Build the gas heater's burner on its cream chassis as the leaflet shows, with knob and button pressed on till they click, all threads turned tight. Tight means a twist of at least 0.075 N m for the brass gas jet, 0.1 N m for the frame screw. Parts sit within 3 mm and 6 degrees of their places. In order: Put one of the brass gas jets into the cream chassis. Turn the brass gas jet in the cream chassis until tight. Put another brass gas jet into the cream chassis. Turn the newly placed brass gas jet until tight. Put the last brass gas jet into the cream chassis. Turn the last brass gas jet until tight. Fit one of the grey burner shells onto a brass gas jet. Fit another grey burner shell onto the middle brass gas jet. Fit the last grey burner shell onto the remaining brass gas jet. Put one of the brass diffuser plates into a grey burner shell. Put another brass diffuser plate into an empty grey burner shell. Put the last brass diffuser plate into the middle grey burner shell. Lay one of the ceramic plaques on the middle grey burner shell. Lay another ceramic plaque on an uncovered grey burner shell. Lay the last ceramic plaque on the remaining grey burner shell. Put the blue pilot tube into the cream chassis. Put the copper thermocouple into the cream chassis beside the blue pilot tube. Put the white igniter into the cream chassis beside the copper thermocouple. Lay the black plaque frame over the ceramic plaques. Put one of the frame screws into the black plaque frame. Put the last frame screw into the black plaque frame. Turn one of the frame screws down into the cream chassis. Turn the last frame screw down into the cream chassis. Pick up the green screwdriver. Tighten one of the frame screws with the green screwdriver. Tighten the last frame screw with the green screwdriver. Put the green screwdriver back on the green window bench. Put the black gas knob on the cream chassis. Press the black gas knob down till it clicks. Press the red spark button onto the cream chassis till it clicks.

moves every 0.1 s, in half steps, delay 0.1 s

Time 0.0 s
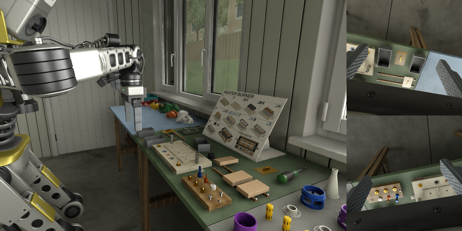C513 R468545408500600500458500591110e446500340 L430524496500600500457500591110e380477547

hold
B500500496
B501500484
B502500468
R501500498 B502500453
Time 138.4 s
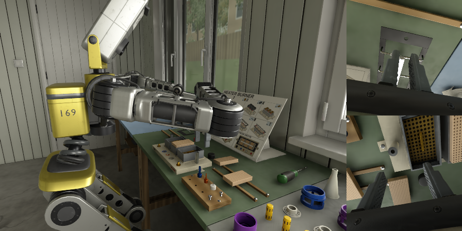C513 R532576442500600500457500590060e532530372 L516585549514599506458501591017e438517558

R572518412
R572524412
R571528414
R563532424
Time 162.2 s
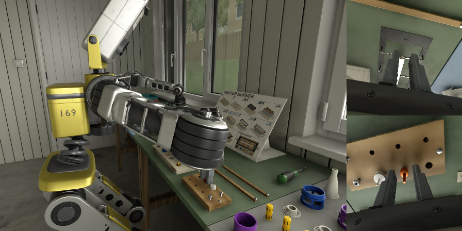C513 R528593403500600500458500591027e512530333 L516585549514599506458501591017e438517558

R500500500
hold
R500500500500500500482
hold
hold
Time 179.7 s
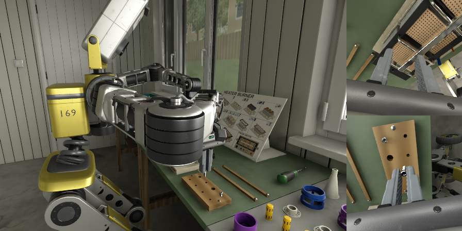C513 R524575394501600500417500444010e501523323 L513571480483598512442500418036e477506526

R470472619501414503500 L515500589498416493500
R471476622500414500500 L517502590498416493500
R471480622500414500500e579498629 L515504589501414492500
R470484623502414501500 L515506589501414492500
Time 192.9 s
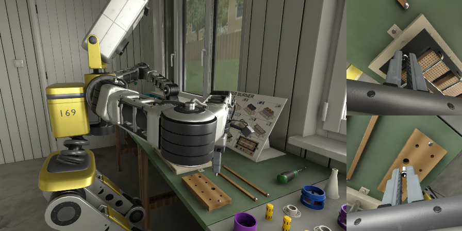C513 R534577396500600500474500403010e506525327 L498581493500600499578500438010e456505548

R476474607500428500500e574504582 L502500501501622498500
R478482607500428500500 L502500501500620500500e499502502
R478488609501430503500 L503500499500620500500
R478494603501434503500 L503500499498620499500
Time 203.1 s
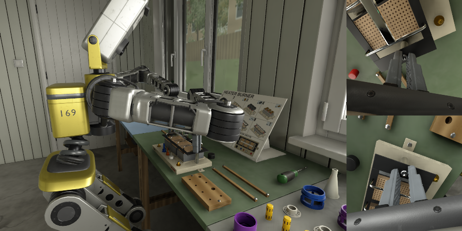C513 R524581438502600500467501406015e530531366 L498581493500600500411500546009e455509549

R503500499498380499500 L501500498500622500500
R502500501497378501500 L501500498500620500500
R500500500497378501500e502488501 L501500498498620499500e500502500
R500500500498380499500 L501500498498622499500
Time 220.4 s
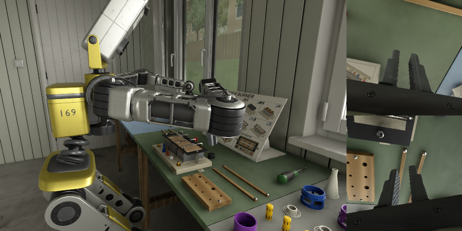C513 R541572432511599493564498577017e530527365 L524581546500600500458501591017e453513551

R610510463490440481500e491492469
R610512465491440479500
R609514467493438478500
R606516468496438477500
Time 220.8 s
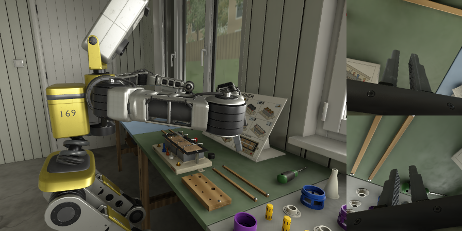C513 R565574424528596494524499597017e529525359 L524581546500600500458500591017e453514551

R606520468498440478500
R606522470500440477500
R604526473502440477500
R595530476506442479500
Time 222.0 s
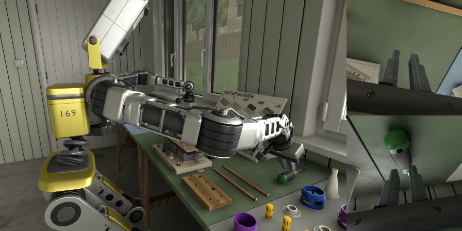C513 R603587414546583530445500584017e524533350 L524581546500600500458501591017e453514551

hold
R499500502
hold
hold
hold
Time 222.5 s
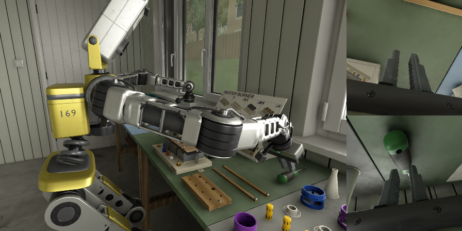C513 R603587414547583530446500584017e524533350 L524581546500600500458501591017e453514551

hold
hold
hold
R500514500
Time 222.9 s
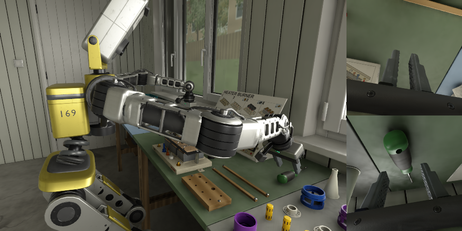C513 R603587414547583530446500584052e524533350 L524581546500600500458501591017e453514551

R500532500499498502500
R500544500
R500542500
R500530500
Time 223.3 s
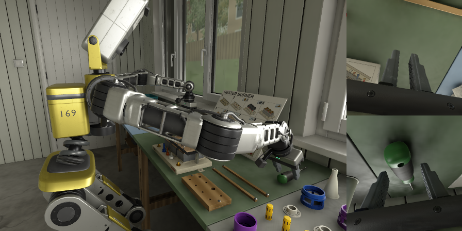C513 R603594414545584530445500584052e524535351 L524581546500600500458501591017e453514551

hold
hold
hold
R500500500498500499460
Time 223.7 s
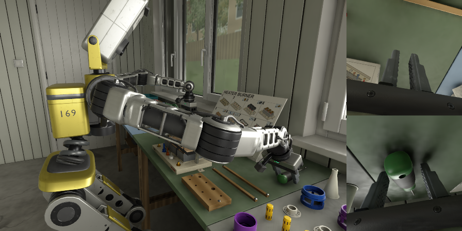C513 R603597414546584530445500584052e524537352 L524581546500600500458501591017e453514551

R500500500498500499460
R499500502500500500463
hold
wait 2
R500488500
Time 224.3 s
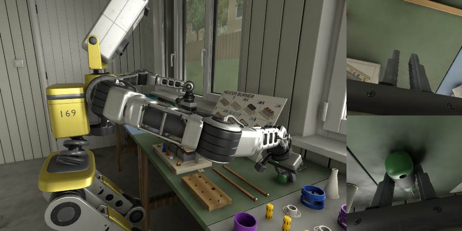C513 R603597414546584530445500584033e524536352 L524581546500600500458501591017e453514551

R500462500
R496432500498502506500
R485408507493506519500e515452512
R469398518487510527500
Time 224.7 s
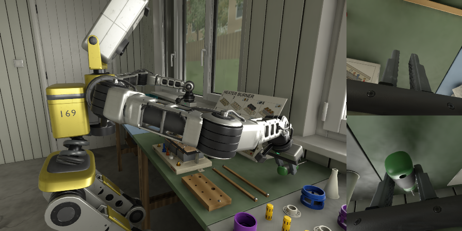C513 R602587414543586528446500584033e524534351 L524581546500600500458500591017e453514551

R454398532486512531500
R439408543486512531500
R429418550488512532500
R420426557487512534500
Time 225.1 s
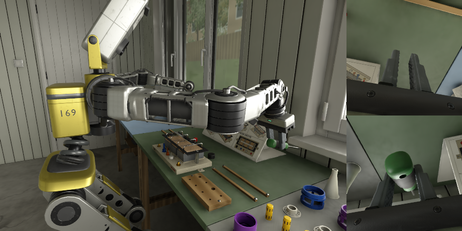C513 R590564423522596515455497589033e530521361 L524581546500600500458500591017e453514551

R416434562487512534500
R413440565487512534500e513462567
R410444566490512532500e509464566
R408448568490512532500e506470569
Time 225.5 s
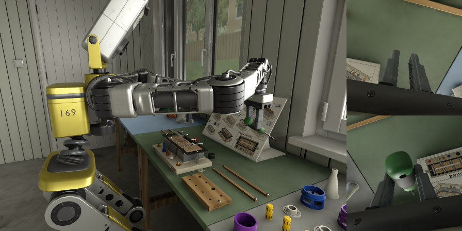C513 R574553434502600506463496593033e532515372 L524581546500600500458500591017e453513551

R407454569490510532500e498458566
R406458571492510533500e494444566
R406460571492512533500e490448567
R404464572492512533500e487460568
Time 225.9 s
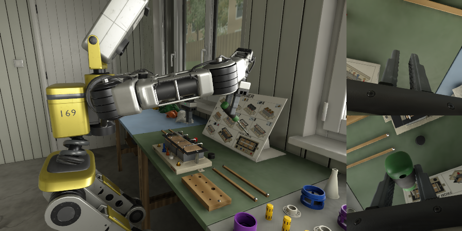C513 R554543449478598499472495596033e532506386 L524581546500600500458500591017e453514551

R403468574492512533500e486474570
R405470575492512533500
R405472575493512534500
R402476576493512534500
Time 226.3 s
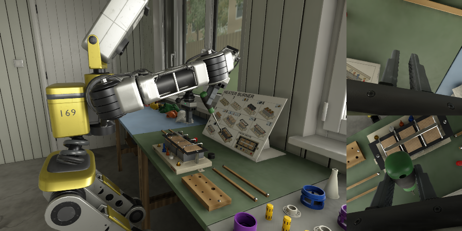C513 R533536465455589495482496598033e529500401 L524581546500600500458500591017e453513551

R402478576493510534500
R402484576493510534500
R404490577493512534500
R408500574496512533500
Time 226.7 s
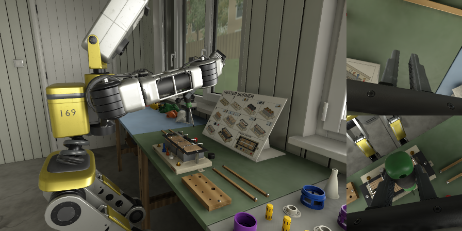C513 R512532481434575495491498600033e525504415 L524581546500600500458500591017e453513551

R419516566497510531500
R441528548497508525500
R471536525498506512500
R493532508e502514494
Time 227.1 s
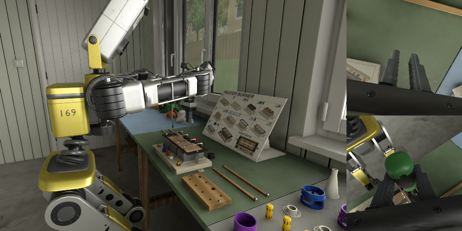C513 R496536493420560498498500600033e521512425 L524581546500600500458500591017e453513551

R501518498500500500500
hold
R500500500500500500500
hold
hold
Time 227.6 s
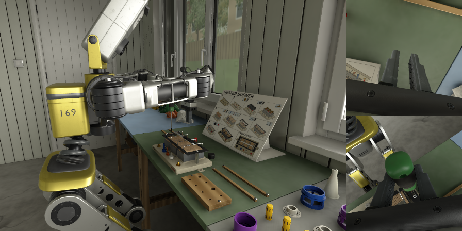C513 R496539493420560498498501600033e521514425 L524581546500600500458501591017e453513551

R503504499
R503508499499498502500
R503510499
R502510501499496502500
R502508501
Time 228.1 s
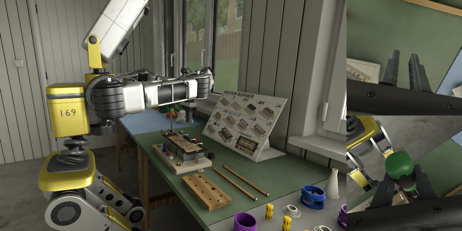C513 R496541493420559497498501600033e521515425 L524581546500600500458501591017e453513551

R500508500
R498510499
R500510500500502500500
R500506500499508502500
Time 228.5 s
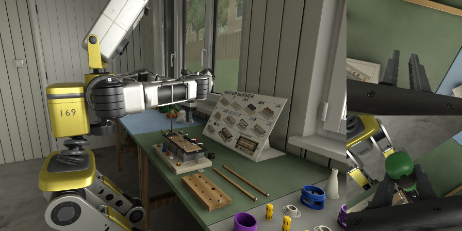C513 R497543493419559497496500600033e521516426 L524581546500600500458500591017e453513551

R499506502499518502500
R499506502500526500500
R499506502500530500500
R499506502500532500500
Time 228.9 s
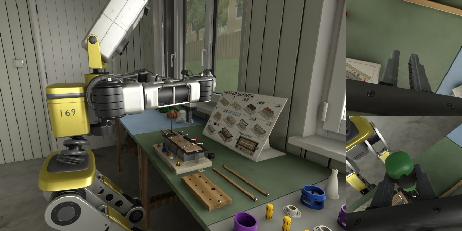C513 R497543493419559506507500600033e524517420 L524581546500600500458501591017e453513551

R499506502498532499500e522516448
R501506503497534501500
R501506503497534501500
R501506503497534501500
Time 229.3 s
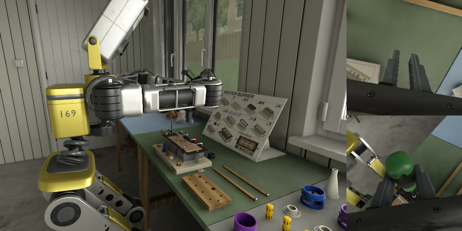C513 R497543494423559524530500595033e529519410 L524581546500600500458500591017e453514551

R501506503498534499500
R501506503498534499500
R501506503498532499500
R502506501497522501500
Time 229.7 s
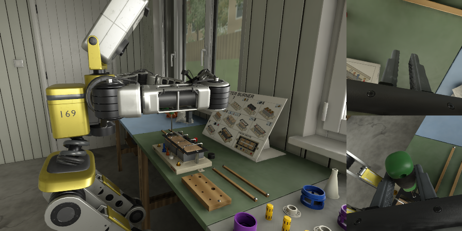C513 R497543494430559541551500586033e532519400 L524581546500600500458501591017e453514551

hold
hold
hold
R500496500498498499500
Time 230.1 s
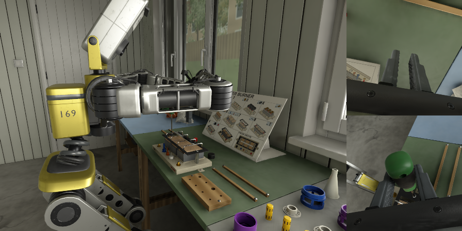C513 R497543494434558547558500581033e532519397 L524581546500600500458501591017e453514551

R500486500498492499500
R500472500
R501464498500496500500
R506460485500492500500
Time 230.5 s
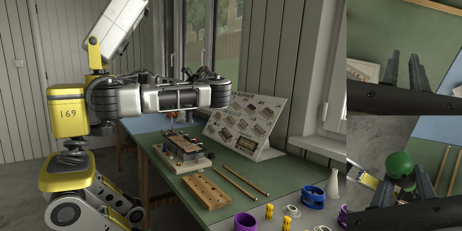C513 R497539494432559544555501583033e532517398 L524581546500600500458501591017e453514551

R514460465500486500500
R527466435500480500500e504488472
R538474412500472500500e505492459
R545484399500470500500e504500455
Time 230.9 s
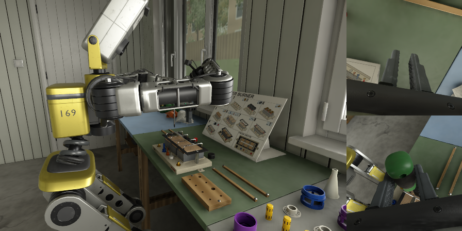C513 R501531484428559536545500589033e532514396 L524581546500600499458501591017e453514551

R546494396499468502500e503506458
R545500393499468502500e502506456
R545504393500468500500
R547510394500468500500
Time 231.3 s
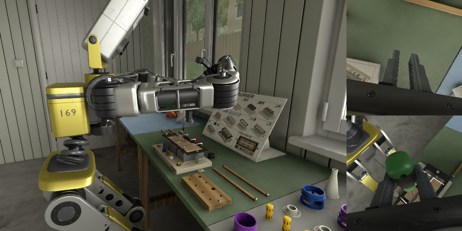C513 R511530462421559519524500597033e533515386 L524581546500600499458501591017e453513551

R546518396500468500500
R541526409500470500500e498504471
R532534427498476499500e495480473
R519534456498484499500e498482484
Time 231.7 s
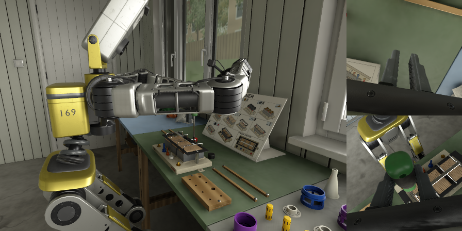C513 R520534442419559502502500600033e533517378 L524581546500600500458500591017e453513551

R507532481500492500500e500500494
R501522496500496500500
hold
hold
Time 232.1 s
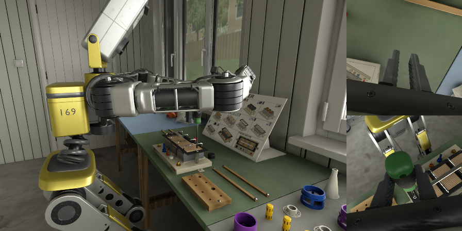C513 R522539438419559497496501600033e533515376 L524581546500600500458500591017e453513551

hold
R502506501500504500500
R502514501500508500500
R501516498
R500512500
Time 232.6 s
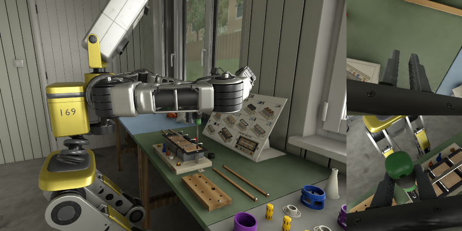C513 R522541438419559499499501600033e533516375 L524581546500600500458501591017e453513551

R499510502
R500508500500502500500
R500506500500508500500
R502506501500518500500
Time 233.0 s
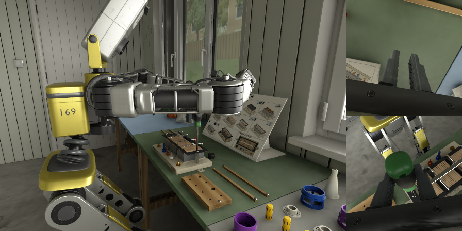C513 R522543438419559501501500600033e533517374 L524581546500600500458501591017e453513551

R501506503500526500500
R499506502500530500500
R499506502500532500500
R501506503500534500500
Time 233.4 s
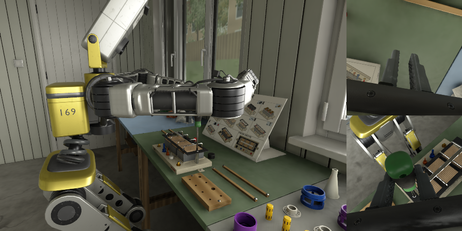C513 R522543438420559513516500599033e532518368 L524581546500600500458501591017e453513551

R501506503500534500500
R501506503500534500500
R501506503500534500500
R501506503500534500500e479496454
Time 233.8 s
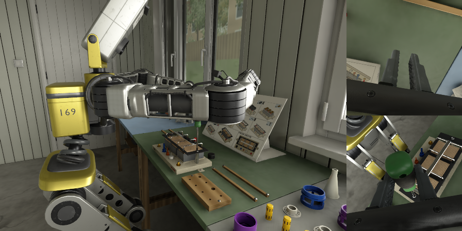C513 R522543439425558532539500592033e529518358 L524581546500600499458501591017e453513551

R501506503500534500500
R501506503498532499500
R501506503498522499500
hold
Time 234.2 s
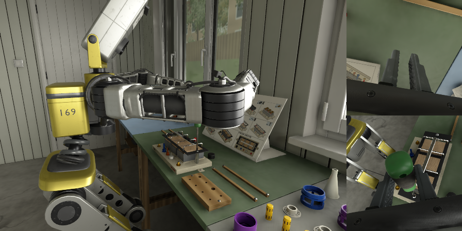C513 R522543439434558547558500581033e525518350 L524581546500600500458501591017e453513551

hold
R502496501500498500500 L500500500500500500529
R502486501500494500500
R500472500
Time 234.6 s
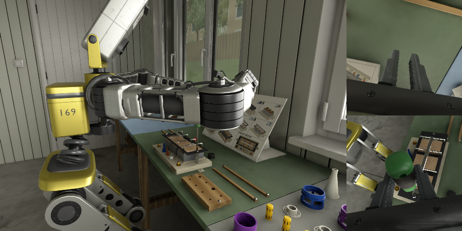C513 R523542439435558549560500580033e524518349 L524581546500600500458501591032e453513551

R503468499498496499500 L501498496
R518484492497492492500 L506490472
R538508485494486483500 L513480443
R559526475492480471500 L519482411
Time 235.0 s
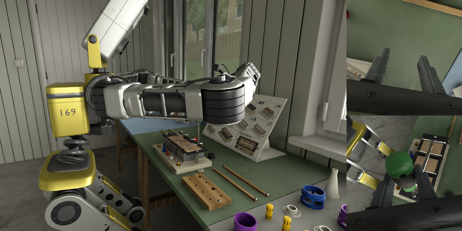C513 R524538438434561545556500583033e525516351 L524580544500600499458501591046e453513550

R575536471490476464500 L524490387
R582540469491472462500 L528498376
R583540468491472462500e511486532 L528502376
R583540468492472460500e507486526 L526506375e560496444
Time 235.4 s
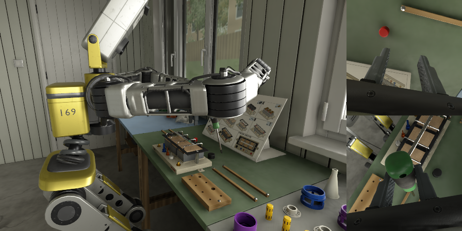C513 R539544433444577531541493591033e528514358 L529578522500600500458500591046e462511544

R582540469492472459500e507490522 L526508375e558496437
R582542469494472459500e506496517 L527510378
R584544472496472460500e503500510 L527514378
R583544474497472458500 L526518377
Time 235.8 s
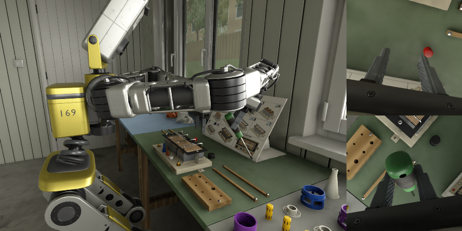C513 R556553426464592517518489598033e530512363 L535579495500600500458500591046e474511531

R583546474499472459500 L525522379
R581548473499472459500 L525528390
R580548475500472460500 L522534403
R579550479502472460500 L514536435
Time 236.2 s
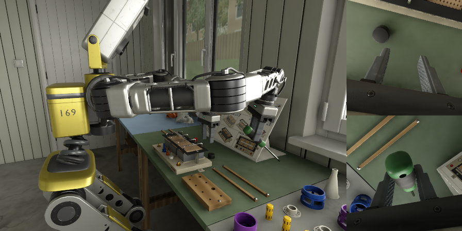C513 R574563421490599511494489599033e530514363 L541584470500600500458500591046e485515513

R576552480502472460500 L508534469
R572556480505472459500 L504520491
R567558483507472460500e490524470
R561564485507472460500 L500500500
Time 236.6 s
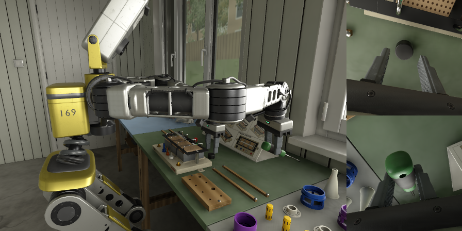C513 R590574417516598513471492595033e529519360 L543590461500600500458500591046e488520504

R553566490509474460500
R539566493510476463500
R527560497508478469500
R513550501505486481500
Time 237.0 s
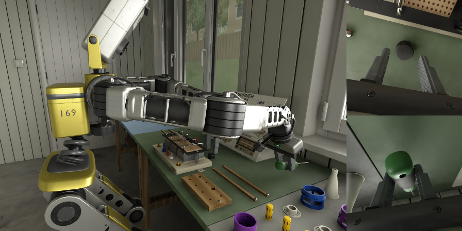C513 R602587414539589524451498587033e527526354 L543591461500600500458500591046e488520504

R504538501504494491500
R500524500
R500514500
R499506502
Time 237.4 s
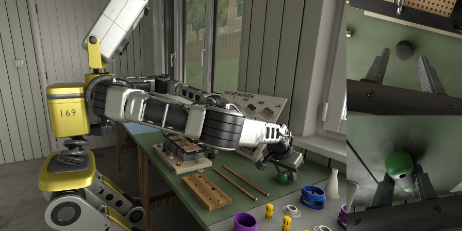C513 R603596414545584529445500584033e526530353 L543590461500600500458501591046e488520504

hold
hold
hold
hold
L500514500
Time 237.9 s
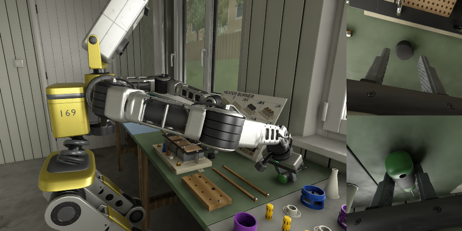C513 R603597414545584529445500584033e526531353 L543590461500600500458501591046e488520504

L500526500
R500500500 L500530500
L498526499502500501500
L500516500
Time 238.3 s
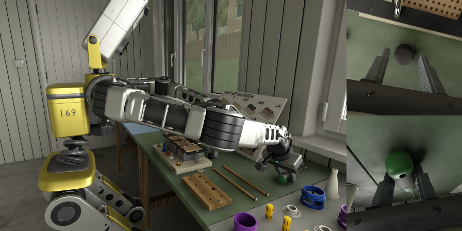C513 R603597414545584529445500584033e526531353 L543595461500600500458500591046e488522504

L500506500
hold
hold
R500500500500500500520 L500500500500500500460
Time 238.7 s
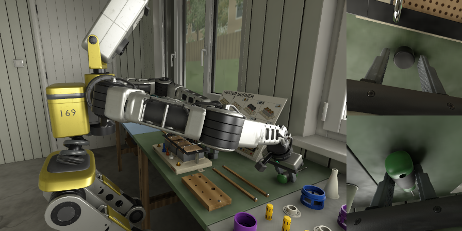C513 R603597414545584529445500584033e526531353 L543597461500600500458500591046e488523503

L500500500500500500460
L500500500500500500466
hold
R500496500 L500496500
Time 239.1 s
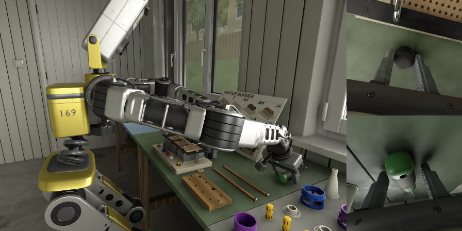C513 R603597414545585529445500584053e526531353 L543597461500600500458500591031e488523503

R500476500 L500472500
R499452497496500505500 L497442501
R488448493488500519500 L482414508
R474458490479500533500e516464530 L460404515
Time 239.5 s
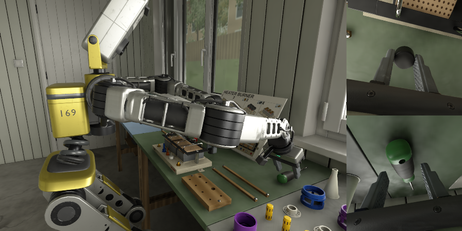C513 R603590414542586527445500584053e526529353 L543589461500600500458500591031e488520504

R460466487474500539500 L436410523
R453470482474500539500 L416424530
R451480481478500536500 L403442536499500502500
R455484483479500533500 L398456538
